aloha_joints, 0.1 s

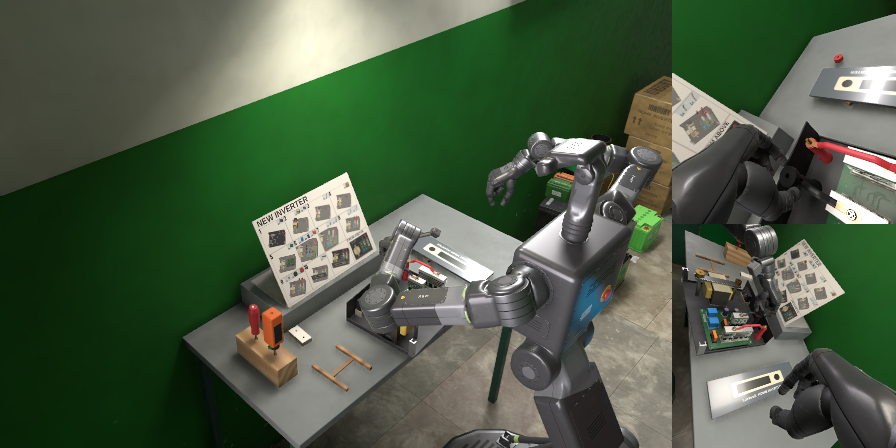R joints 129 85 -119 122 104 -60 -9, 369 -299 272, 0 0 -100, 71 71 0, 7, tips 15 31 124, 15 62 125, 6 43 74, -10 40 66, -21 39 60. L joints 65 26 -74 95 46 -66 38, 517 16 111, 0 0 -100, -86 51 0, 17, tips 15 -24 124, 15 -70 125, 6 -43 74, -10 -40 66, -22 -39 60. Torso joints 365. Base. Camera -477 1252 1375, 59 -57 -57, -70 -71 -1
[1.130, 0.450, -1.283, 1.656, 0.801, -1.145, 0.657, 0.18, 0.015, -0.024, 0.124, 0.015, -0.070, 0.125, 0.006, -0.043, 0.074, -0.010, -0.040, 0.066, -0.022, -0.039, 0.060, 2.260, 1.476, -2.074, 2.134, 1.812, -1.053, -0.156, 0.07, 0.015, 0.031, 0.124, 0.015, 0.062, 0.125, 0.006, 0.043, 0.074, -0.010, 0.040, 0.066, -0.021, 0.039, 0.060, 0.365, 0.000, 0.000, 0.000]

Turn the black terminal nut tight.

[1.130, 0.450, -1.283, 1.656, 0.801, -1.144, 0.657, 0.14, 0.015, -0.028, 0.124, 0.015, -0.066, 0.125, 0.006, -0.043, 0.074, -0.010, -0.040, 0.066, -0.021, -0.039, 0.060, 2.260, 1.476, -2.074, 2.134, 1.812, -1.053, -0.156, 0.07, 0.015, 0.031, 0.124, 0.015, 0.063, 0.125, 0.006, 0.044, 0.074, -0.010, 0.041, 0.065, -0.021, 0.039, 0.060, 0.365, 0.000, 0.000, 0.000]
